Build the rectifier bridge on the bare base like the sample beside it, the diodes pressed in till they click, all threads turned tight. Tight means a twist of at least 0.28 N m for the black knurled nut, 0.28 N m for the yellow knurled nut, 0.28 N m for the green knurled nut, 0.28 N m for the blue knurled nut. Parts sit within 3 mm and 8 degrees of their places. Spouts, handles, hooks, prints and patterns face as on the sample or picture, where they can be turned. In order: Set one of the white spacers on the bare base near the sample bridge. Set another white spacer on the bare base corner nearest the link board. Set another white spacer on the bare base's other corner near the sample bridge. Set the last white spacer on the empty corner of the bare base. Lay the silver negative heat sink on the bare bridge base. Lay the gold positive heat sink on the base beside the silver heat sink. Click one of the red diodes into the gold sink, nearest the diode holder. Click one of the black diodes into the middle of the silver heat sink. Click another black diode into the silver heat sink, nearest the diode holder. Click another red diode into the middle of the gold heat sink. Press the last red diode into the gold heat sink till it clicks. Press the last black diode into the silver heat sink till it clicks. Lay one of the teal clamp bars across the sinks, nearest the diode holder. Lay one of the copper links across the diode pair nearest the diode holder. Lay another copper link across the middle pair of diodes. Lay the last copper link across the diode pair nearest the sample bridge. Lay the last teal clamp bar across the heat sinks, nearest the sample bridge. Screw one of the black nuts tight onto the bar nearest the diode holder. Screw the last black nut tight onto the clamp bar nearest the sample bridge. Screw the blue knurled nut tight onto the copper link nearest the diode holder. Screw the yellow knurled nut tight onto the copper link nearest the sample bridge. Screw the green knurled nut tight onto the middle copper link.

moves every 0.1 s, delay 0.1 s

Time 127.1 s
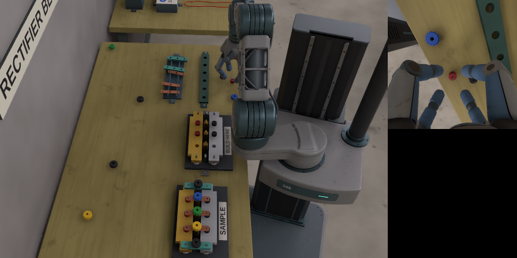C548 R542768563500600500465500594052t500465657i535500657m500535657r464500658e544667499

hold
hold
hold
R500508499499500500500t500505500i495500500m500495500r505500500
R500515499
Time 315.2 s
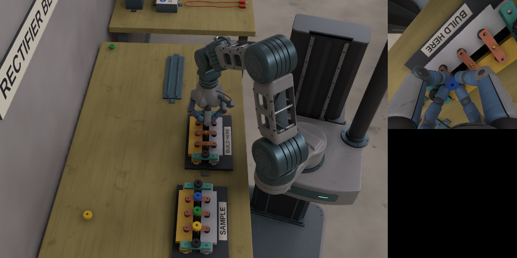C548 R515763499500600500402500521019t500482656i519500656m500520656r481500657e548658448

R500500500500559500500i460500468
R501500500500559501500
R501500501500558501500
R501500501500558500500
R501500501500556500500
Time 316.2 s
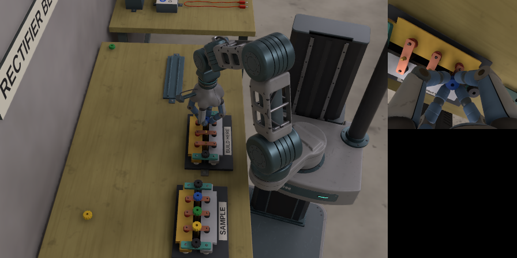C548 R515763499501600501534499594019t500482656i519500656m500520656r481500657e547657448

hold
R502500500500507500500
R502500500500517500500
R502500500500530500500
R502500500500539500500
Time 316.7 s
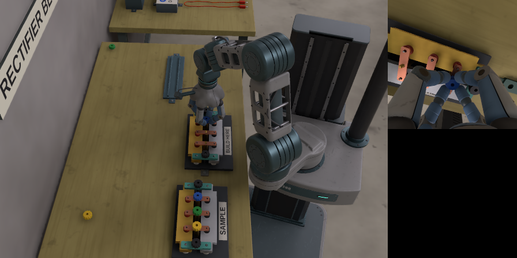C548 R515763499501600501557499582019t500482656i519500656m500520656r481500657e546657448

R502500500500535500500
R502500500500524500500
R502500500500512500500
hold
R502500500500502500500t500528482
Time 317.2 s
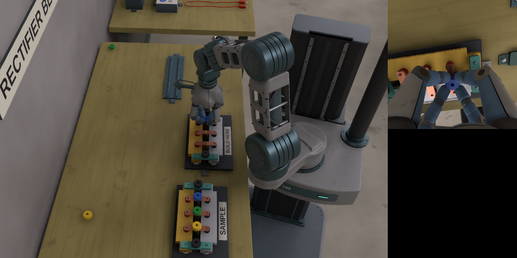C548 R515763499500600501583499556019t500482656i519500656m500520656r481500657e546657448

hold
hold
R502500500500508500500
R502500500500517500500
R502500500500531500500
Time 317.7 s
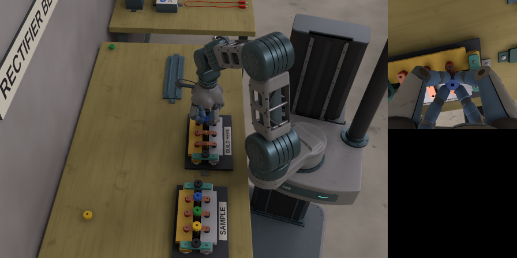C548 R515763499500600501589500546019t500482656i519500656m500520656r481500657e546657448

R502500500500541500500
R502500500500536500500
R502500500500525500500
R502500500500513500500
hold
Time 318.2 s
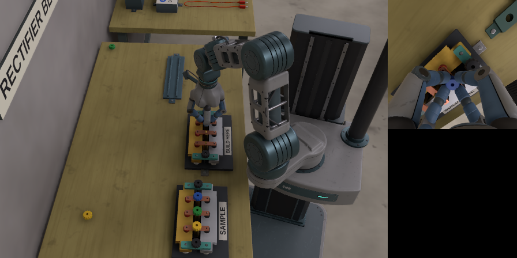C548 R515763499500600500600500498019t500482656i519500656m500520656r481500657e546656448

hold
R502498500t500522488i467500478m500467478r533500477
R502496500t500508497i488500494m500488494r512500494
R502494500t500499500i501500500m500501500r499500500
R502491500t500499500i501500500m500501500r499500500
R501486500500502500500t500500499
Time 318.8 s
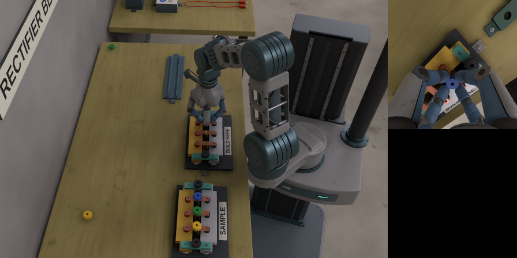C548 R515762499500600500600500497023t500479657i521500657m500521657r479500657e547656448

R501484500
R500488500t500499500i501500500r499500500
R500492499t500498500m500501500
Rt500498501i502500501m500502501r498500501
Rt500498501
